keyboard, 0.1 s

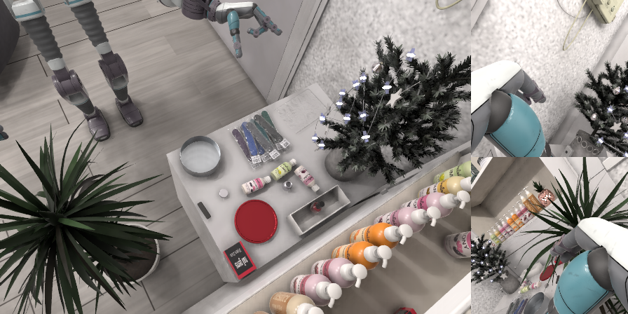R -499 640 368, 88 26 40, 44 -12 -89, 119, tips 21 -14 152, 30 130 154, 6 130 155. L 150 689 694, 51 27 -82, -84 37 -40, 84, tips 21 14 152, 22 -125 154, 8 -55 99. Camera 932, 10 91 39, 99 -11 0

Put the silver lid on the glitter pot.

L> x2 index -1 5 2 middle 0 0 -1
